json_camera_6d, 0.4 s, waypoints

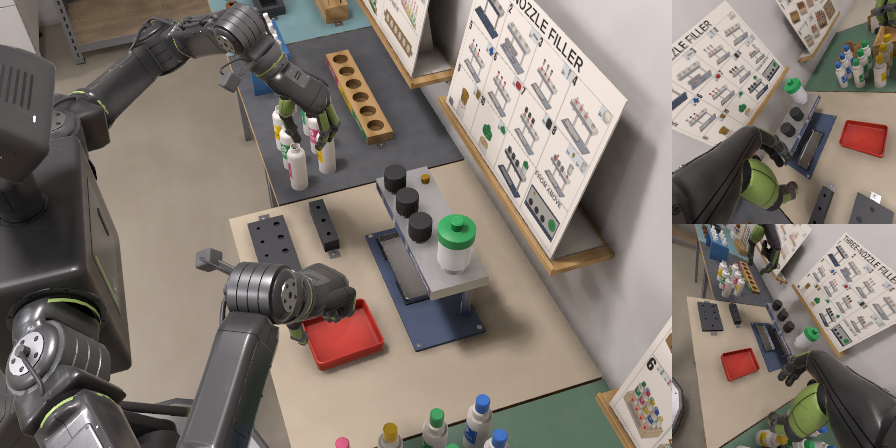R -28 136 1007, 4 67 74, 56 -63 54, 45, tips 15 17 124, 24 77 125, 7 77 125, -10 40 65, -21 39 59. L -48 -150 1261, 5 68 74, -96 -17 23, 28, tips 15 -26 125, 24 -68 126, 6 -68 125, -10 -40 66, -22 -40 59. Base. Camera 1151, -5 -67 -74
{"right": {"position": [-0.028, 0.136, 1.007], "rotation": [-0.829, -0.388, 0.402, 0.557, -0.628, 0.543], "gripper": 0.045, "thumb": [0.015, 0.017, 0.124], "index": [0.024, 0.077, 0.125], "middle": [0.007, 0.077, 0.125], "ring": [-0.010, 0.040, 0.065], "little": [-0.021, 0.039, 0.059]}, "left": {"position": [-0.048, -0.150, 1.261], "rotation": [-0.282, 0.716, -0.638, -0.958, -0.174, 0.228], "gripper": 0.028, "thumb": [0.015, -0.026, 0.125], "index": [0.024, -0.068, 0.126], "middle": [0.006, -0.068, 0.125], "ring": [-0.010, -0.040, 0.066], "little": [-0.022, -0.040, 0.059]}, "base": [0.000, 0.000, 0.000]}

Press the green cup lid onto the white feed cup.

{"right": {"position": [-0.029, 0.136, 1.008], "rotation": [-0.829, -0.386, 0.404, 0.557, -0.628, 0.544], "gripper": 0.045, "thumb": [0.015, 0.017, 0.124], "index": [0.024, 0.077, 0.125], "middle": [0.007, 0.077, 0.125], "ring": [-0.010, 0.040, 0.066], "little": [-0.021, 0.039, 0.059]}, "left": {"position": [-0.136, -0.191, 1.310], "rotation": [-0.388, 0.693, -0.608, -0.921, -0.262, 0.288], "gripper": 0.028, "thumb": [0.015, -0.026, 0.125], "index": [0.024, -0.068, 0.126], "middle": [0.006, -0.069, 0.125], "ring": [-0.010, -0.041, 0.065], "little": [-0.021, -0.040, 0.060]}, "base": [0.000, 0.000, 0.000]}
